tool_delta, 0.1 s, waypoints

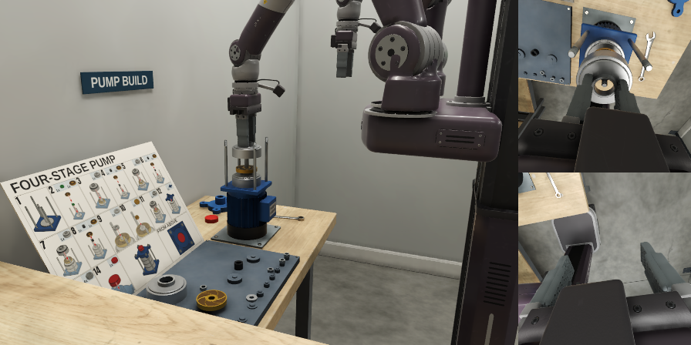R 266 25 1301, -1 100 0, 37 0 93, 94. L -33 194 1058, 1 100 0, 38 0 93, 33. Base. Camera 1180, 0 26 97, 100 0 0

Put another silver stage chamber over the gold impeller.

R500500500500500501500 L501500554500501501492 B500500500
